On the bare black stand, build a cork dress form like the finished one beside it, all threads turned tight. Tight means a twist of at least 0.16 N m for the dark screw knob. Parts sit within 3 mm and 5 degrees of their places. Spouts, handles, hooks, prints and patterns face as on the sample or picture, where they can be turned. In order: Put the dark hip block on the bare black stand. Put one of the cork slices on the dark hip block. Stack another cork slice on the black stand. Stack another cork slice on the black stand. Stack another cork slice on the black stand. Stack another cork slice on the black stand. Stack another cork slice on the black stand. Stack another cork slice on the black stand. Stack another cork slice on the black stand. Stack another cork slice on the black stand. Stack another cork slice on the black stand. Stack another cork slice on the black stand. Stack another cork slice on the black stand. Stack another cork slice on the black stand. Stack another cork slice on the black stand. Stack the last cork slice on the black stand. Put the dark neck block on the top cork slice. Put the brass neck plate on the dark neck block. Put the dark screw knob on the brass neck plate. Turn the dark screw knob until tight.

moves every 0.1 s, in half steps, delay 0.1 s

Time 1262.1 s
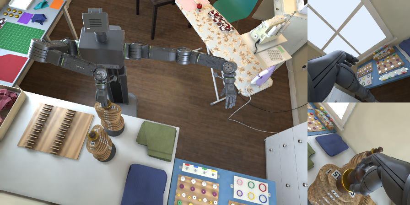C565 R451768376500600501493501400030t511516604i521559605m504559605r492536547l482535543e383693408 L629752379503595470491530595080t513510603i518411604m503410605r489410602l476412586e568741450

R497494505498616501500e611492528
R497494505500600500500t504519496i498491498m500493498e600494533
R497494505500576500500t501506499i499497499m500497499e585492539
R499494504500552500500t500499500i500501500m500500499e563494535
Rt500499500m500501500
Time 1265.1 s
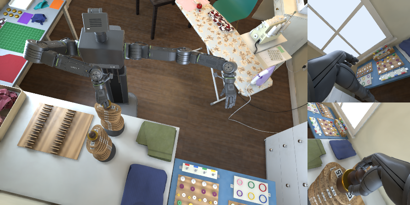C565 R452768376499600501537501407041t513512605i520566605m505565606r492534556l482533550e371697406 L629752379503595470491530595080t513510603i518411604m503410605r489410602l476412586e568741450

R496498501499354498500
R496498499499358496500t500503500i500497500m500497500
R498498499499372496500t500505500i500495500m500494500
R498498501501392496500t500505500i500495500e499598452
R499498502501420496500t500505500i500495500m500494500
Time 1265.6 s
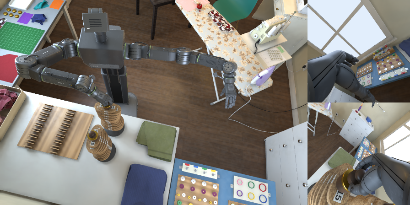C565 R452768376498600500598502479036t513515605i520563605m505563606r492534556l482533550e356718396 L629752379503595470491530595080t513510603i518411604m503410605r489410602l476412586e568741450

R497500505501448498500t500505499i500497499m500497499
R497500505499480498500t500514497i499494498m500494497r500500498l500500498
R495500505500510500500t501523494i499490498m500490496
R497498503500544500500t500517496i499493499m500492497r500500497l500500498e493462519
R497498503500572500500l501500498
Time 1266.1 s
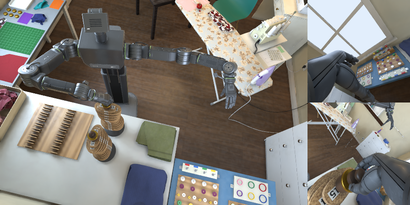C565 R452768376500600500599500512031t513517604i520561605m505560605r492534554l482533549e357727392 L629752379503595470491530595080t513510603i518411604m503410605r489410602l476412586e568741450

R499498502500602500500t502517496i499492498r500500498
R499498502499624498500t502516496i499493498r500500498l500500498e528374559
R499496502499636498500t503518495i499492498m499491497r500500498l500500498
R499496502499642498500t503521494i499491498m499490496r500500498
R499496502499646498500t504523493i498490498m500489496r500500498l500500498e607394552
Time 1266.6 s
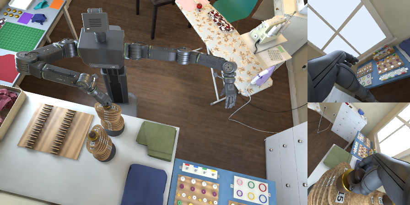C565 R452768376499600500585501448031t512517604i520560605m505561605r492534551l482533546e359708401 L629752379503595470491530595080t513510603i518411604m503410605r489410602l476412586e568741450

R498496501498646499500t504523494r499500498
R498496501498648499500l500501499e640432541
R498496501498648499500r500501499l500501499
R498496501498648501500e645470531
R498496499498644501500e630496512
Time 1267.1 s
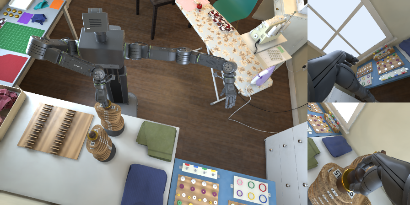C565 R451768376500600501502501400031t512517604i520560605m505560605r492534548l482534544e382691410 L629752379503595470491530595080t513510603i518411604m503410605r489410602l476412586e568741450

R498496501499630502500e621500519
R498496501499610502500t503518496i499493499m500492498r500501499l500501500e608498531
R499496502501580502500t501507499i500498499m500497499r500500499l500501500e589492538
R499496502500550500500t501500500i500501500m500501500r500499500l500499500
R499496502500518500500t502499500i500502500r500499501l500499500
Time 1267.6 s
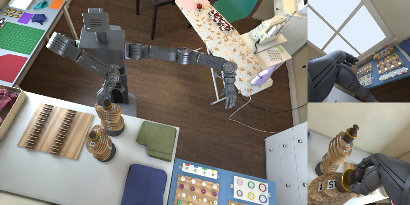C565 R451768375500600500427500432032t510516605i520559605m505560605r492535547l482535543e404689415 L630752379503595470491530595080t513510603i518411604m503410605r489410602l476412586e568741450

R497498503500490500500t502499500i500503500m500502500e496504495
R497500503502458499500t501499500i500503500m500502500e460508474
R497500505502428499500t500498500i500503500m500503500e429514459
R497500505500398500500t500497500
R497500505500376500500l500500501
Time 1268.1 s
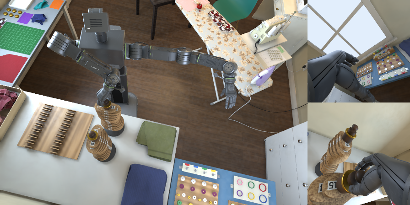C565 R452768375500600500433500426038t512513605i520563605m505564605r492534548l482534543e401689414 L630752379503595470491530595080t513510603i518411604m503410605r489410602l476412586e568741450

R499498504498362501500t500499500r500500502
R500498506498358499500t501501500i500501500l501499503
R500498506499356498500t501502500r500500504
R497500505499354498500l501499504e368566465
R497498503499354498500m500501500
